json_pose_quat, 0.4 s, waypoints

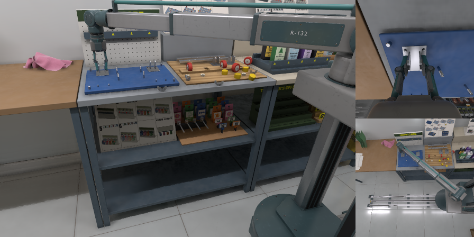R 816 -705 849, 0 0 -100, -100 -4 0, 28. Base. Camera 744 518 1202, -23 -84 -49, -97 25 1
{"arm": {"position": [0.816, -0.705, 0.849], "rotation": [0.001, -0.720, 0.694, 0.001], "gripper": 0.028}, "base": [0.000, 0.000, 0.000]}

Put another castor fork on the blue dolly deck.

{"arm": {"position": [0.817, -0.705, 0.847], "rotation": [0.000, -0.720, 0.694, 0.001], "gripper": 0.043}}
